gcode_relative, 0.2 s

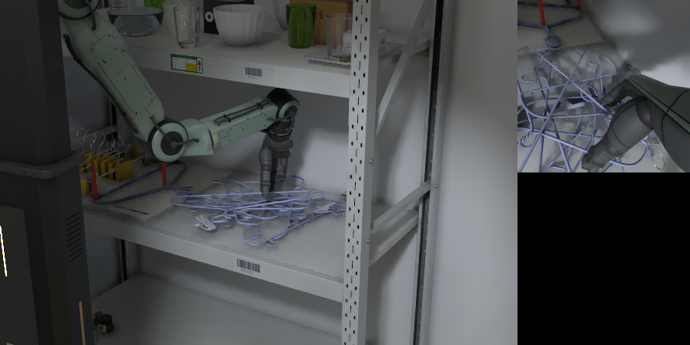R 588 -208 96, -27 -1 -96, 89 39 -25, 106, tips 20 -8 149, 30 115 152, 8 119 150, -13 48 79. Base. Camera -1274 -1101 901, 84 41 -35, 44 -90 -1

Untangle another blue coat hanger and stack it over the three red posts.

G91 G1 X4.0 Y5.1 Z18.6 A-0.2 B-0.7 C-0.5 S106.0
